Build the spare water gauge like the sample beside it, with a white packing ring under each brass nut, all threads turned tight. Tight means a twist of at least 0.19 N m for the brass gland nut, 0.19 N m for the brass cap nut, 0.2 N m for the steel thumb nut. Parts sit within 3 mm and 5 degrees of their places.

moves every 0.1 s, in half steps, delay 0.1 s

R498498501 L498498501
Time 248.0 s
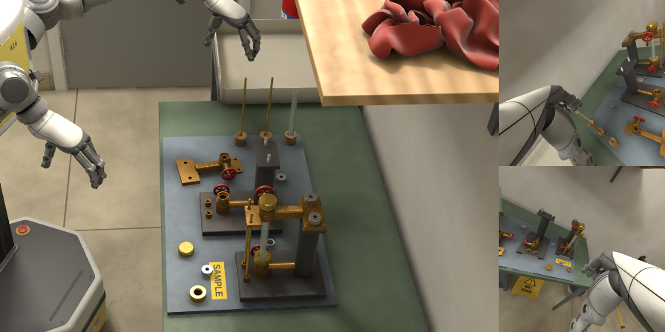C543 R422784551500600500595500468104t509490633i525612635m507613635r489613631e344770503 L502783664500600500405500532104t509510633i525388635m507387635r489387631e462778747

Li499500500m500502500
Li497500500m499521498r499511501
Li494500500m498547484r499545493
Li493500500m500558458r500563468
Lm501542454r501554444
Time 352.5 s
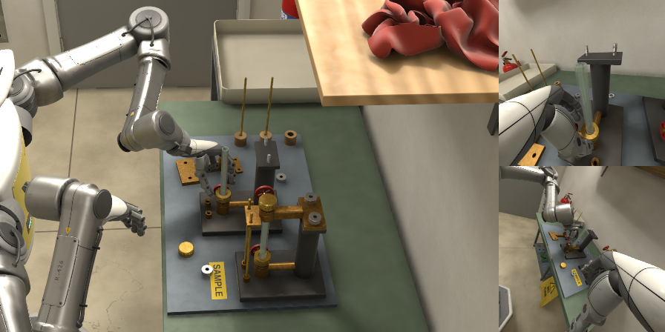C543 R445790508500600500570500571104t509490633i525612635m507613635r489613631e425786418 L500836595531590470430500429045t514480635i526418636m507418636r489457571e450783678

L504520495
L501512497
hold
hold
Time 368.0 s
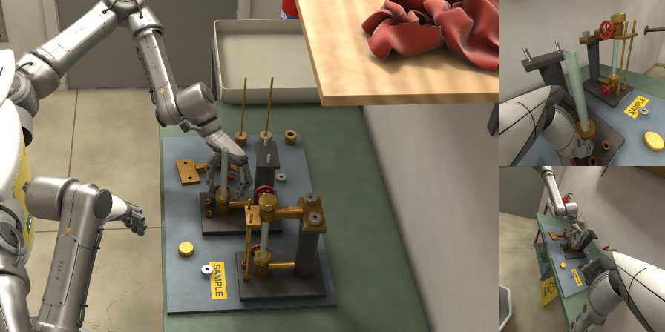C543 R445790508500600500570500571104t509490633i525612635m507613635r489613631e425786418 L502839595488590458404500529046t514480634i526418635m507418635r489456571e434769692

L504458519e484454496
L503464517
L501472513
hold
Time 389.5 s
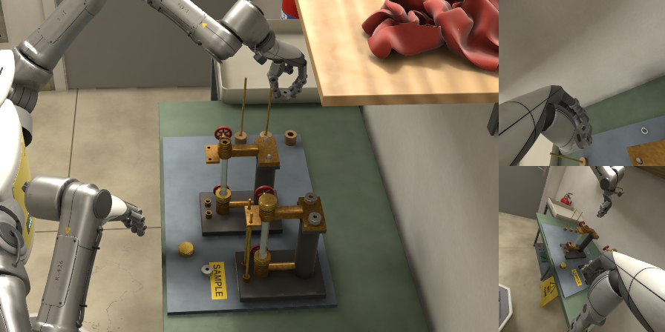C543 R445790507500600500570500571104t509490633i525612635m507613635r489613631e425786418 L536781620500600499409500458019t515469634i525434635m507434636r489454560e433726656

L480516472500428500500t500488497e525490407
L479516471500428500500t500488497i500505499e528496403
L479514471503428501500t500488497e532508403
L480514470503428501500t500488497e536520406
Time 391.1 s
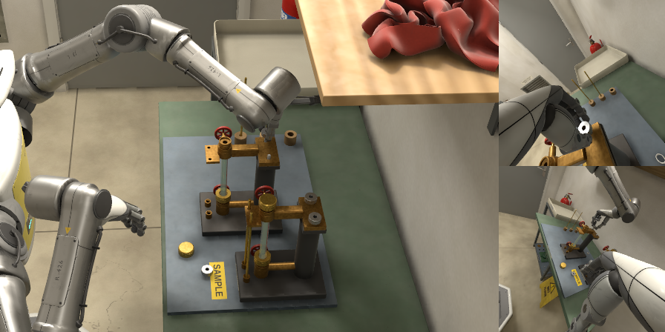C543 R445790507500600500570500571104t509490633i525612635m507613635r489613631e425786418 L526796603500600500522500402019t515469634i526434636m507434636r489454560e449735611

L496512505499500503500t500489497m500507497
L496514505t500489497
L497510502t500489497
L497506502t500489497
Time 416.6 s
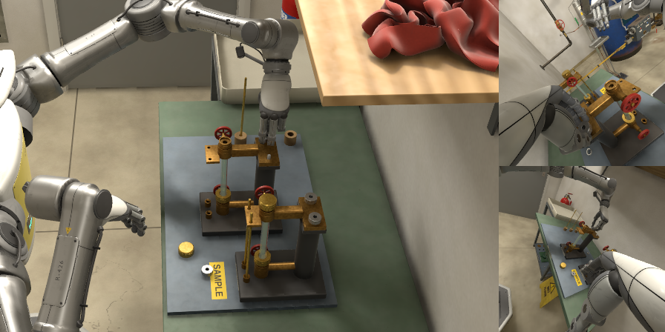C543 R445790508500600500570500571104t509490633i525612635m507613635r489613631e425786418 L526800603500600500499500600019t515468634i526433635m507433635r488453560e452761667

hold
Li500499500m500499500
Lt500501500i500499500m500499500
Lt500502500i500498500m500498500
Lt499506500i500494500m500493500r500501502
Lt499504500m500493499r500501505
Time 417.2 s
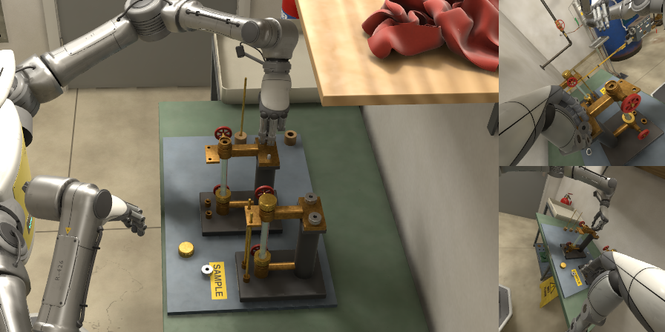C543 R445790508500600500570500571104t509490633i525612635m507613635r489613631e425786418 L526799603500600500499500600024t515471634i526431635m507430636r488453560e452761666

Lt500502500m500496499r500501505
Lr501501506
L498496504i499499500r501501505
L498492504502498499500r500502505
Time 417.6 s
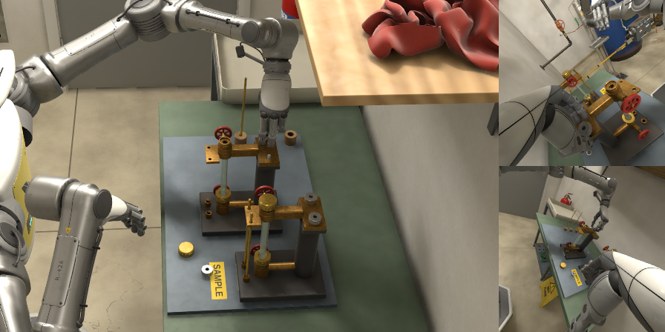C543 R445790508500600500570500571104t509490633i525612635m507613635r489613631e425786418 L526799603500600500499500600033t514474634i526425635m507424635r489454566e452761666

L497488502502478499500
L497490502500452500500r500501502e470472529
L495494503499428498500e454456540
L495496503499412498500
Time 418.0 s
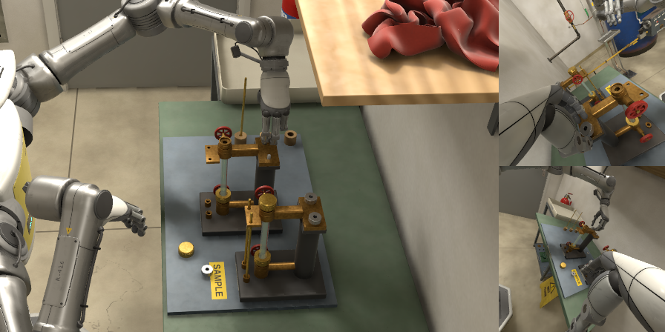C543 R445790507500600500570500571104t509490633i525612635m507613635r489613631e425786418 L526798603500600501481499598033t515474634i525425635m507424635r489456571e449758670

L496496500499406498500e445428513
L497498499499404498500
L497498499499404498500
L497498502499404498500
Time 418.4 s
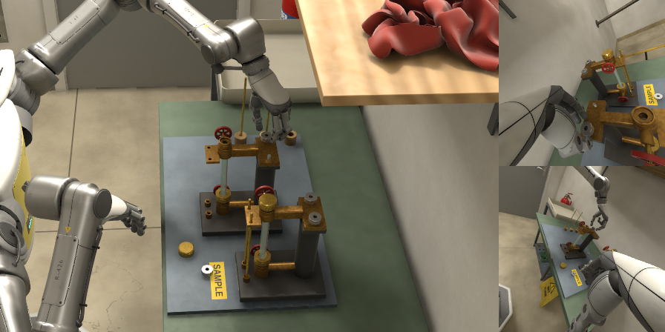C543 R445790508500600500570500571104t509490633i525612635m507613635r489613631e425786418 L526798603499600500423499564033t515474634i525425635m507424635r489456571e437743673

L497500502501402497500e487434436
L498500501501402497500
L498498501502404499500e511456411
L498498501502404499500
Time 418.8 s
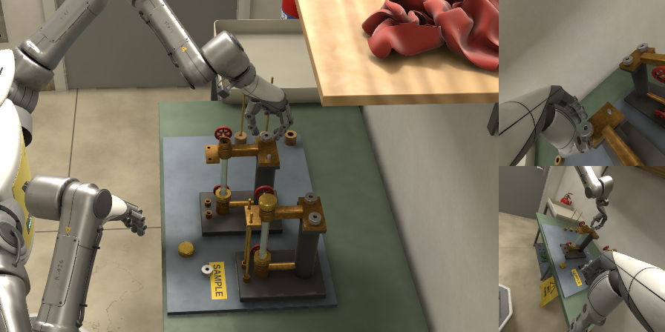C543 R445790508500600500570500571104t509490633i525612635m507613635r489613631e425786418 L526798603500600499400499496033t515474634i525425635m507424635r489456571e433729661

L498496501502402499500
L498498501502402499500e529490386
L497500502503402501500
L496498500503404501500
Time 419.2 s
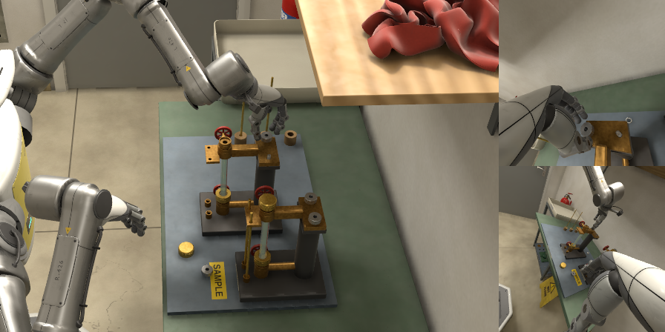C543 R445790507500600500570500571104t509490633i525612635m507613635r489613631e425786418 L526798603500600498428499431033t515474634i525425635m507424635r489456571e438724640

L497504502503414501500
L498512501503428501500e536538422
L496512500503456501500
L496504500501484502500
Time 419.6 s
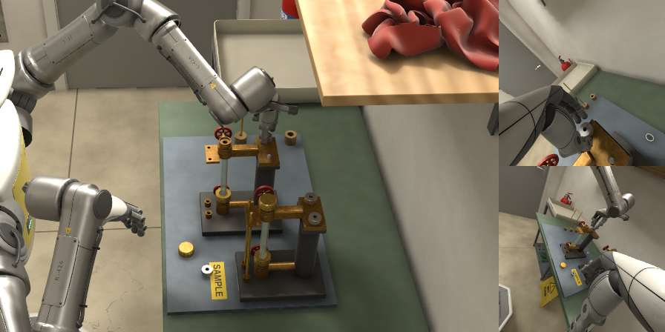C543 R445790507500600500570500571104t509490633i525612635m507613635r489613631e425786418 L526799603501600499484499401033t515474634i525425635m507424635r489456571e445728622

hold
hold
hold
hold
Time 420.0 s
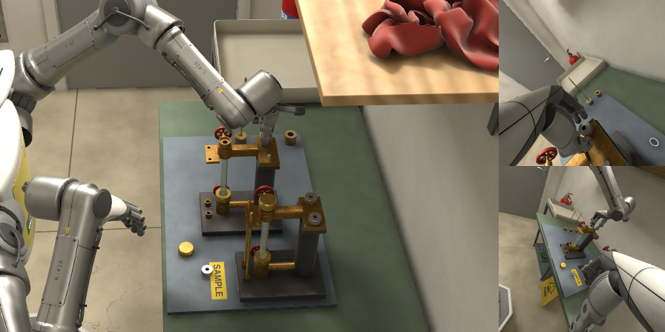C543 R445790508500600500570500571104t509490633i525612635m507613635r489613631e425786418 L526800603500600500491500400033t515474634i525425635m507424635r489456571e446730620

L498500501
hold
L498500504
hold
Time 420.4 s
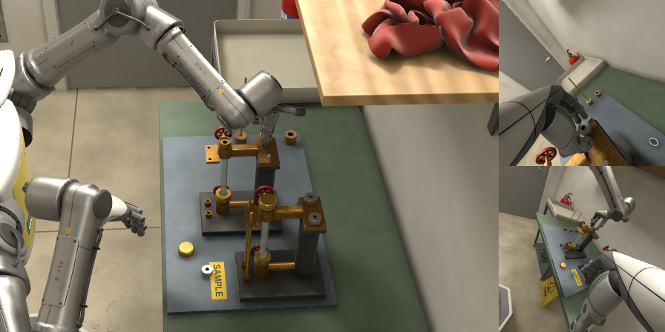C543 R445790507500600500570500571104t509490633i525612635m507613635r489613631e425786418 L526800603500600500491500400033t515474634i525425635m507424635r489456571e446730620

hold
hold
Lt500497500i500503500m500502500
Lt501495500i500505500m500504500
Lm500504500
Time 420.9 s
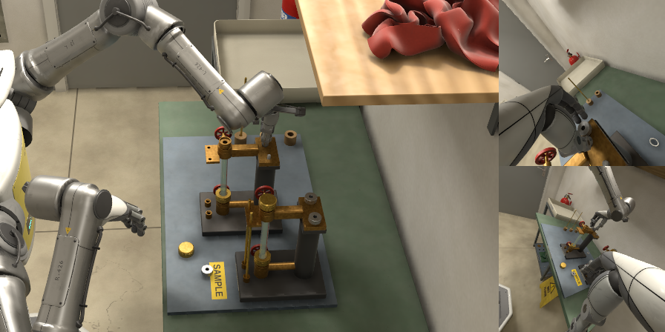C543 R445790507500600500570500571104t509490633i525612635m507613635r489613631e425786418 L526800603500600500491500400031t515473634i525426635m507425635r489456571e446730620

Lt501496500i500505500m500504500
Lt500501500i500505500m500504500
Lt500501500i500505500m500504500
Li500505500m500504500
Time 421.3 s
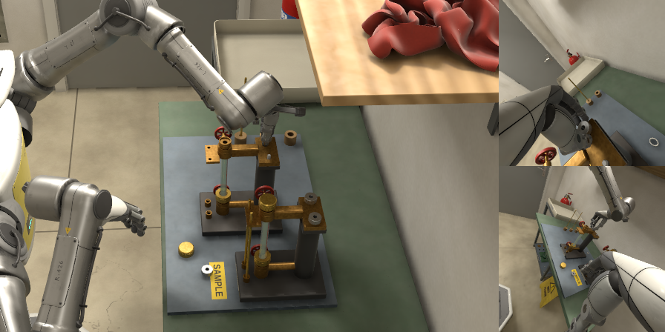C543 R445790507500600500570500571104t509490633i525612635m507613635r489613631e425786418 L526800603500600500491500400023t515471634i525432636m507431635r489456571e446730620

Li500500499m500505500
Lt500498500i500502500m499500500
Lt501492498i500504499m500501499r500500499
Lt501488497i499506498m500503498r500500497
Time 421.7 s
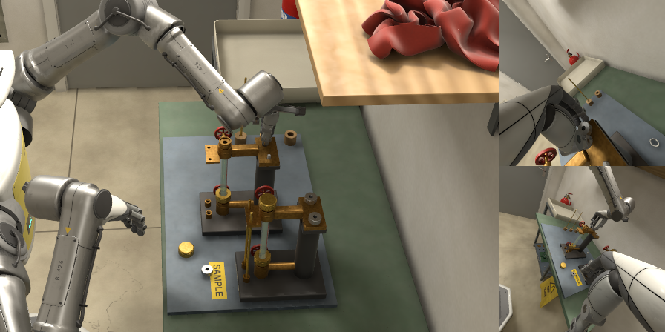C543 R445790507500600500570500571104t509490633i525612635m507613635r489613631e425786418 L526800603500600500491500400022t515471634i526434636m506432635r489456571e446730620

Lt501489497i499506498m500504498
L497498502500510500500t501490498i499507498m500505498r500500497
L497498502500534500500t501490498r500500497
L497498502500558500500t501490498r500500497
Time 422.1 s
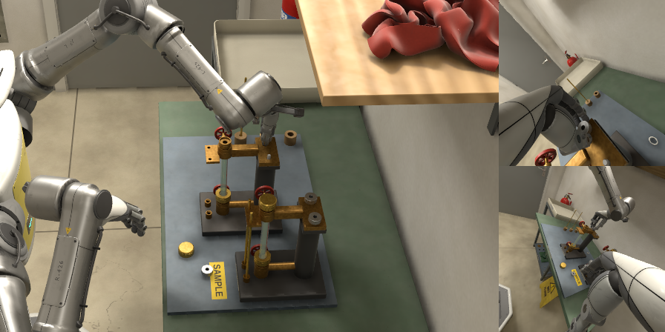C543 R445790507500600500570500571104t509490633i525612635m507613635r489613631e425786418 L526800603500600500484500401020t515469634i526434636m507433635r489456568e446730620

L497498502499580498500t501489497m500505498r500500497e473474569
L498498504499592498500t501487497i498508498m499506498r500499497
L497498502500596500500t501486496r500499497
L497498502500596500500t501486496i498509497r500499497e475508602
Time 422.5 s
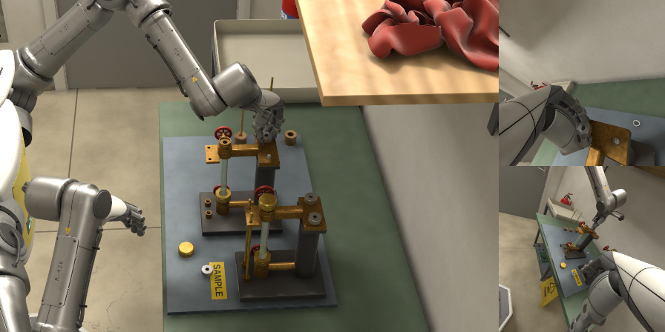C543 R445790507500600500570500571104t509490633i525612635m507613635r489613631e425786418 L526800603500600501430500428019t515469634i526434636m507433635r489456564e440724635

L498498504497596499500t501486497r500499498
L497498502497598499500t501486497r500499498e483530600
L496498505497598499500t501486497r500499499
L498500504498598501500t501486496r500499499
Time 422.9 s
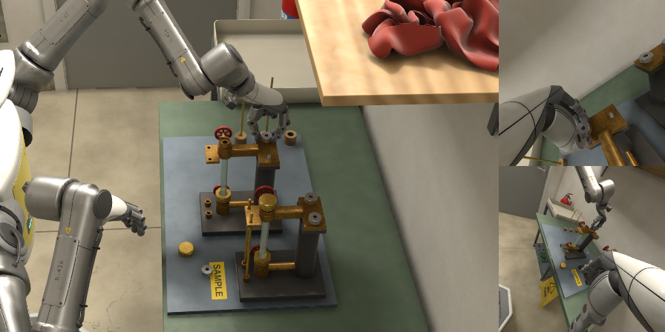C543 R445790508500600500570500571104t509490633i525612635m507613635r489613631e425786418 L526800603500600501400500493019t515469634i526434636m506433635r489454561e434728657

L498500504498596501500t500487496m500507497
L498498504498596501500t500487496
L499498505498596501500t500487496
L499498505498596501500t500487496m500506498e548584519
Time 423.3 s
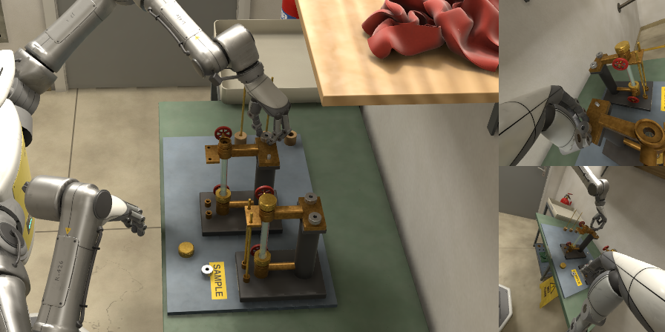C543 R445790507500600500570500571104t509490633i525612635m507613635r489613631e425786418 L526800603500600502427499568019t515469634i526434636m506434635r489454560e438744673

L498498504498598501500t500487496
L498498504497592502500t500487497i498510497
L498498504497580502500t500487497e556556456
L498498504498560501500t500487497
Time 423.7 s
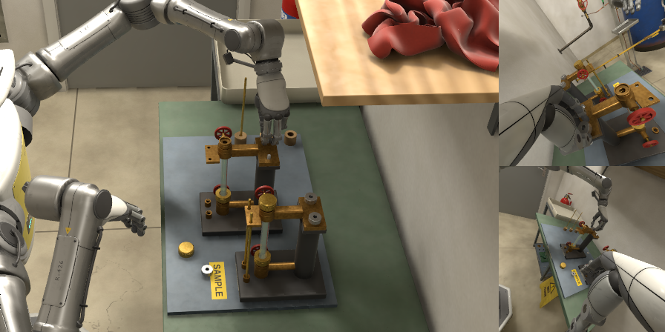C543 R445790508500600500570500571104t509490633i525612635m507613635r489613631e425786418 L526800603501600500485500599019t515468634i526433636m506433635r489454560e449759670

L498498504499530503500t500487496
Lt500487496
Lt499487496
Lt499487496
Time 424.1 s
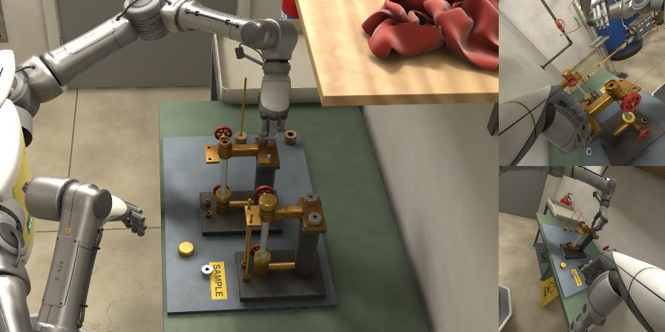C543 R445790508500600500570500571104t509490633i525612635m507613635r489613631e425786418 L526800603500600499498501600019t515468634i526433636m506433635r489454560e451761667

Lt499492498i499506498m500504498
Lt500499500i500501500m500501500
Lt500501500i500499500m500499500
hold
Lt500501500i500499500m500499500
Lt500501500m500499500
Lt499504500i499496500m500496500
Lt499505500i499492499m500492499r500502504
Lt499503500m500494500r500503507
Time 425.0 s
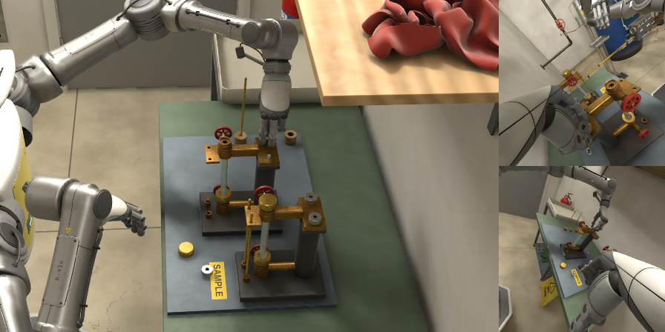C543 R445790508500600500570500571104t509490633i525612635m507613635r489613631e425786418 L526800603500600500498500600025t515471634i526430636m506430636r489454560e452761667

Li500497499r500502508
L498496501r500501506
L497492502r500500504
L497490502500490500500r500500503
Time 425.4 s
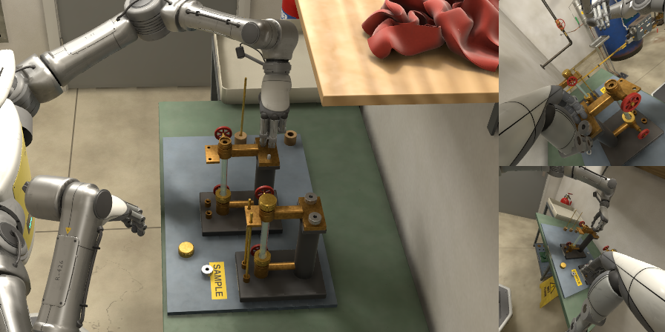C543 R445790508500600500570500571104t509490633i525612635m507613635r489613631e425786418 L526800603500600500498500600034t514474634i525424635m506424636r489456568e452761666

L497490502500466500500m501501500
L497492502502440499500e462462534
L497494502501420497500e448442534
L494496501499408498500
